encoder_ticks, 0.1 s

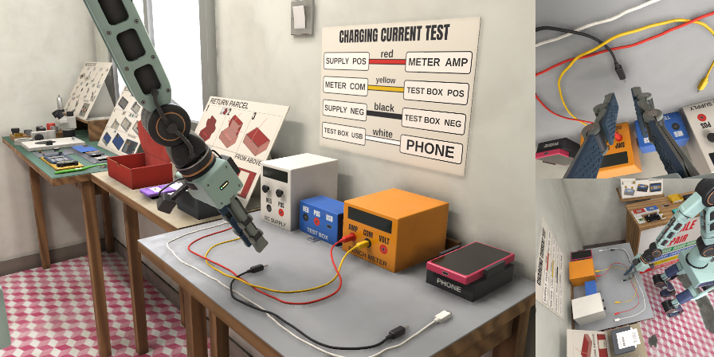R joints 14 20 11 136 10 -10 -15, 516 -22 821, 56 -1 -83, -1 100 -1, 23. Torso joints 257. Base. Camera 47 -700 1152, 58 77 -25, 80 -60 -1
2202,2279,2173,3595,2160,1930,1875,23,257,0,0,2048

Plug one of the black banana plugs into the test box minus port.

2211,2282,2186,3623,2154,1896,1885,23,257,0,0,2048
